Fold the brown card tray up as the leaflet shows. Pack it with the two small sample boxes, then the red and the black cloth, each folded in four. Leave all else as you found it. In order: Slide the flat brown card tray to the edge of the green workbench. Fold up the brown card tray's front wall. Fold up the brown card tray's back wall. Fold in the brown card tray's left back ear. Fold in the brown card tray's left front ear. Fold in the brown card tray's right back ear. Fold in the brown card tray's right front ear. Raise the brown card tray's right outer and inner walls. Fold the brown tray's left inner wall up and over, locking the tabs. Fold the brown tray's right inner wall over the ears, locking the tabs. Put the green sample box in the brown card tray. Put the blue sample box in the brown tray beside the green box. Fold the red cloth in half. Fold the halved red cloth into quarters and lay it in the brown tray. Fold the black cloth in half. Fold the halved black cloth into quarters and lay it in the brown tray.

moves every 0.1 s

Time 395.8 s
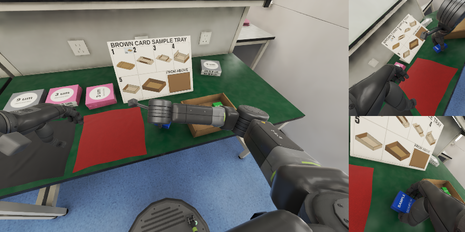C550 R494619342491600503530500595045t515516625i521576626m504576625r487576621l472571609e569584318 L429584303502599510481510402058t515490624i521416625m504416625r487416621l472413609e378583229 E483543

R507475501500489500500
R513480502500485500500
R517482502500484501500
R520486502500484501500
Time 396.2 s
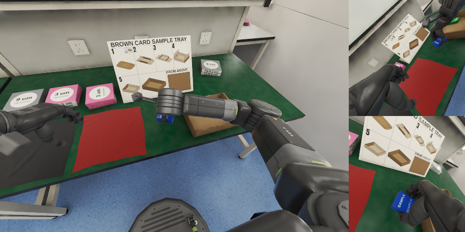C551 R498611343490600501513500599045t515516625i521576626m504576625r487576621l472571609e578579318 L429584303502599510481510402058t515490624i521416625m504416625r487416621l472413609e378583229 E483543

R521489503500484500500
R520493504500484500500
R519495503500484500500
R519497503500485500500
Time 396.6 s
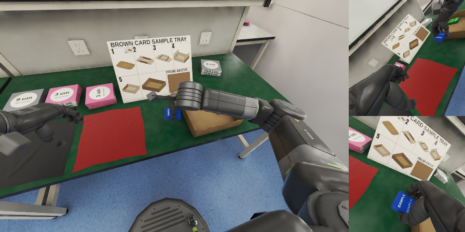C551 R506608344490600499491500600045t515516625i521576626m504576625r487576621l472571609e591575315 L429584303502600510481510402058t515490624i521416625m504416625r487416621l472413609e378583229 E483543

R520498503500485500500e532488486
R520499503500484500500
R520498503500484501500
R520498503500484501500
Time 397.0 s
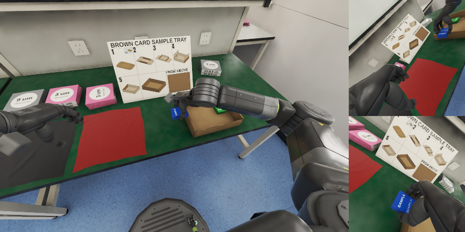C550 R513608346491600497470500596045t515516625i521576626m504576625r487576621l472571609e603571309 L429584303502600510481510402058t515490624i521416625m504416625r487416621l472413609e378583229 E483543

R521498504500485500500
R522498504500485500500
R522499504500484500500
R522498504500484500500
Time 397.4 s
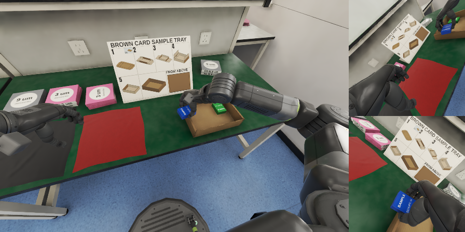C550 R521607347491600495451500587045t515516625i521576626m504576625r487576621l472571609e612567302 L429584303502600510481510402058t515490624i521416625m504416625r487416621l472413609e378583229 E483543

R521498504500485500500
R521498503500485501500
R522499503500484500500
R522499503500484500500
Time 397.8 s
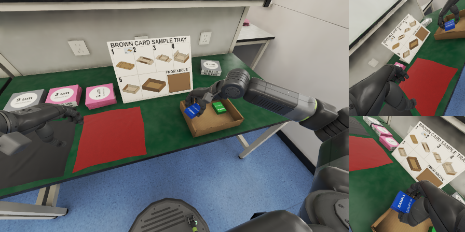C550 R530607349492599493434500575045t515516625i521576626m504576625r487576621l472571609e619564296 L429584303502600510481510402058t515490624i521416625m504416625r487416621l472413609e377583229 E483543

R522498503500484500500
R522498504500485500500
R522498504501485500500
R522499503501484500500
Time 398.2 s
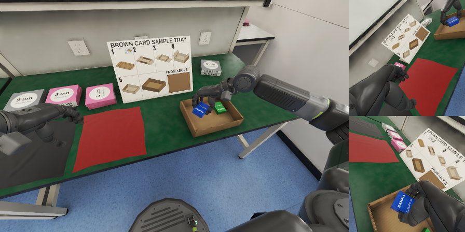C550 R538607351494599492420500559045t515516625i521576626m504576625r487576621l472571609e622562293 L429584303502600510481510402058t515490624i521416625m504416625r487416621l472413609e377583229 E483543

R522499503500484500500
R521498503500484500500
R521498502500484500500
R521499502500484500500
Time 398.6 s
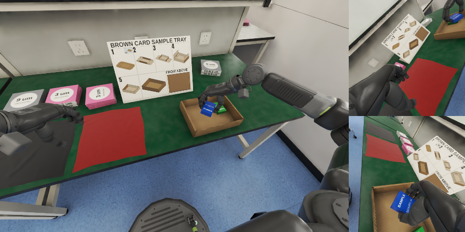C551 R547607352496600491409500541045t515516625i521576626m504576625r487576621l472571609e623561291 L429584303502600510481510402058t515490624i521416625m504416625r487416621l472413609e377583229 E483543

R520499502500484500500
R520499502500484500500t499516497r501499500
R520499501500484500500
R520499501500485500500
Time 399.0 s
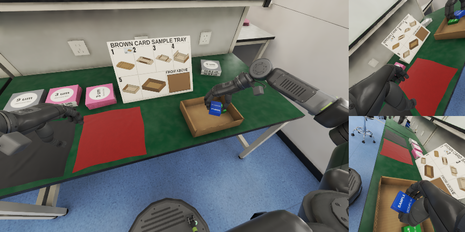C551 R555607353497599490402499520045t514516624i521576626m504576625r488576622l472571609e623562292 L429584303502600510481510402058t515490624i521416625m504416625r487416621l472413609e377583229 E483543

R520499501500485500500e497498505
R521500501500484499500
R523502500500484499500t501515497
R523504500500484500500
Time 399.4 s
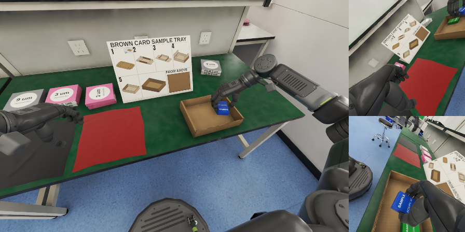C551 R564607354500599490400500499045t514516624i521576626m504576625r488576622l472571609e621561293 L429584303502600510481510402058t515490624i521416625m504416625r487416621l472413609e377583229 E483543

R521505499500485500500
R518506499500485500500
R515508499500485499500
R511512499500487499500
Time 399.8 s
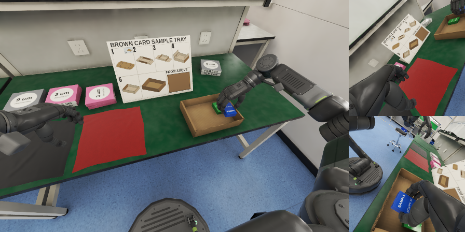C551 R571610354501599490402499478045t514516624i521576626m504576625r488576622l472571609e619563296 L429584303502600510481510402058t515490624i521416625m504416625r487416621l472413609e377583229 E483543

R507516499501490499500
R504520498
R502520498
R501513499
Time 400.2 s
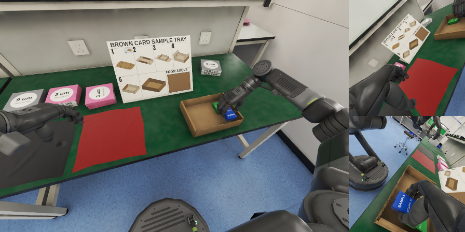C551 R573618354503600491405500469045t514516624i521576626m504576625r488576622l472571609e618566297 L429584303502600510481510402058t515490624i521416625m504416625r487416621l472413609e377583229 E483543

Rt502515498r500499500
R499499499500500500500
hold
hold
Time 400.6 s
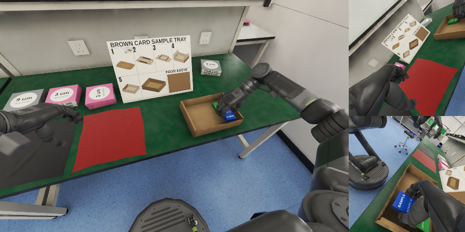C551 R573619354503600491405500469045t515516624i521576626m504576625r488576622l472571609e617566297 L429584303502600510481510402058t515490624i521416625m504416625r487416621l472413609e377583229 E483543

hold
hold
R499498499
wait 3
R500500499
R500502499
R501504498
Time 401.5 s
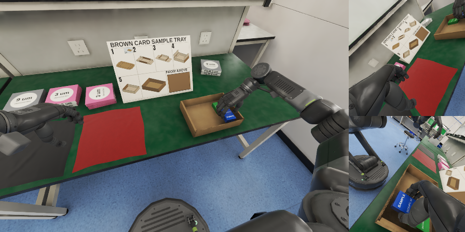C551 R573620354503600491405500469045t515516624i521576626m504576625r488576622l472571609e617566297 L429584303502600510481510402058t515490624i521416625m504416625r487416621l472413609e377583229 E483543

R501505498
R501505498
R500505499500499499500
R500505499
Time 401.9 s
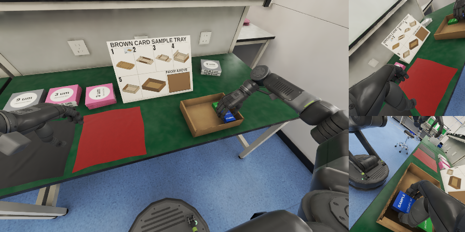C551 R574622353503600491405500469045t515516624i521576626m504576625r488576622l472571609e617567297 L429584303502600510481510402058t515490624i521416625m504416625r487416621l472413609e377583229 E483543

R499505499
R499505499
R499505499
R500505499
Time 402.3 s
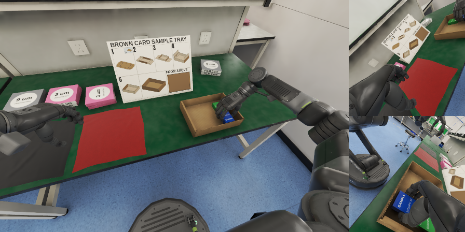C551 R574625353504599491405500469045t515516624i521576626m504576625r488576622l472571609e617568297 L429584303502600510481510402058t515490624i521416625m504416625r487416621l472413609e377583229 E483543

R500505499
R500505499
R500504499
R500502499
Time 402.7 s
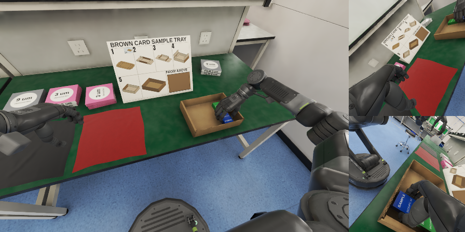C551 R574627353504599491405500469045t515516624i521576626m504576625r488576622l472571609e616569297 L429584303502600510481510402058t515490624i521416625m504416625r487416621l472413609e377583229 E483543

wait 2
Rt500509499i500495499m500498500
R500500499t500502500i500499500m500499500r500499500
Rt500499500i500501500m500501500r500501500l500501500
Rt500499500i500502500m500502500r500502500l500502500
Rt500499500i500502500m500503500r500503500l500503500
Rt500498500i500503500m500503500r500503500l500503500
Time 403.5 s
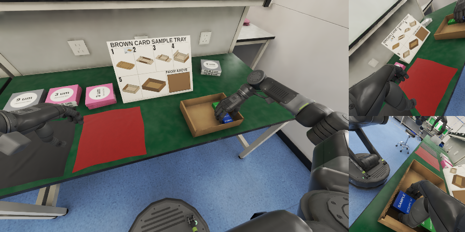C551 R574628353503600491405500469049t515513624i521578626m504577625r488579622l472574609e616569297 L429584303502600510481510402058t515490624i521416625m504416625r487416621l472413609e377583229 E483543

Rt500496500i500505500m500506501r500505500l500508500
Rt500497500i500504500m500507501l500511500
Rt500499500m500507501
Rm500507501
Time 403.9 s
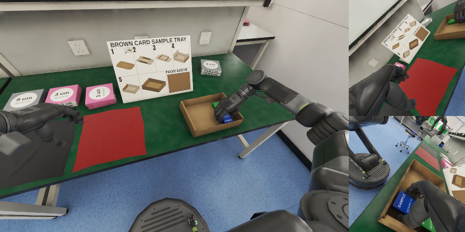C551 R574628353503600491405500469056t515511624i521583626m504581625r488583622l472585609e616569297 L429584303502600510481510402058t515490624i521416625m504416625r487416621l472413609e377583229 E483543

R499500499500500500500
Rm500505501
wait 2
R499497499
R498494498
R499490498 L497500500500499500500
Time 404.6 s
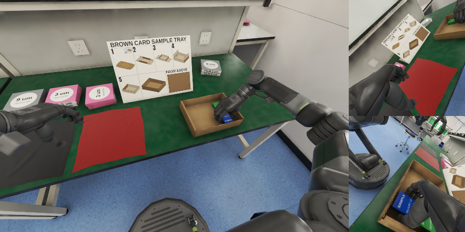C551 R573627353503600491405500469058t515511624i521583626m504586626r488583622l472585609e617569297 L429584303502600510481510402058t515490624i521416625m504416625r487416621l472413609e377583229 E483543

R499486499500501500500m500498500 L495502502
R498476499500503500500m500496500 L491505503499497500500
R494466499500504500500e505486498 L489506505499496500500
R490460499500507500500 L488507505499496500500
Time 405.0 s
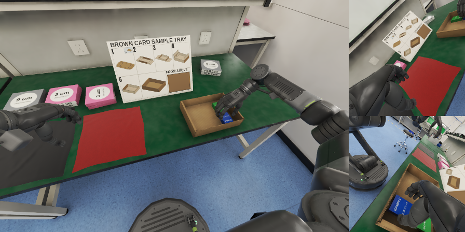C551 R573619353503600490404500472057t515511624i521583626m504583626r488583622l472585609e618566296 L426586304501600509484509402058t515490624i521416625m504416625r487416621l472413609e377584228 E483543

R486462499500508500500 L489508506500496500500
R482473499500510500500 L489509506499496500500
R480484499501511500500 L489508506499496500500
R477492498501513500500 L490508505499496500500
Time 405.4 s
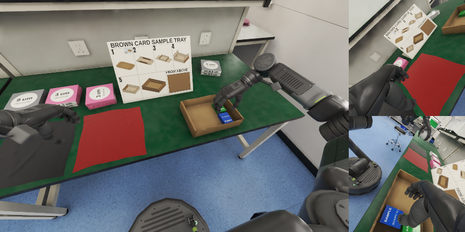C550 R566608353502600491401501484056t515511624i521583626m504583626r488583622l472585609e620562295 L422590307501600507489507401058t515490624i521416625m504416625r487416621l472413609e377585227 E483543

R474495496501514500500 L490508505500496500500
R470497495501514500500 L491508505499496500500
R467497495502514500500m500501499r500501500 L491508505499496500500
R465497495502514500500 L492508506499496500500
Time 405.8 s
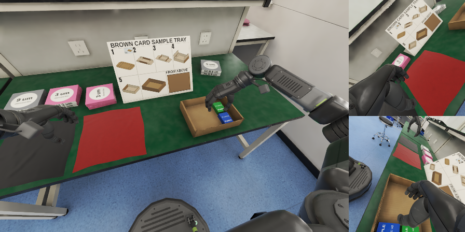C550 R555607352501600492400501503056t515511624i521583626m504583626r488583622l472585609e620562294 L418593310501600506495506400058t515490624i521416625m504416625r487416621l472413609e378586226 E483543

R462497494502514500500 L492509505500496500500
R460497492501514500500 L492509505500496500500
R458497492501514500500 L493509505499497500500t500501500
R458497492501514500500e491501511 L494509506499496500500
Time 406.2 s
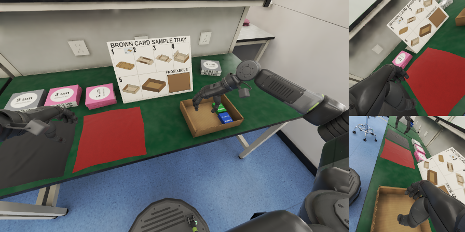C550 R540606350500600493403502522057t515511624i521583626m504583625r488584622l472585609e619564296 L415597312500600505500505400058t515490624i521416625m504416625r487416621l472413609e378587226 E483543

R457498493502514500500 L494510506499496500500
R457498493502514500500 L495510505499496500500
R457498492502514500500t500499500l500501500 L495509505499496501500
R458498492502514501500 L496509505500496501500
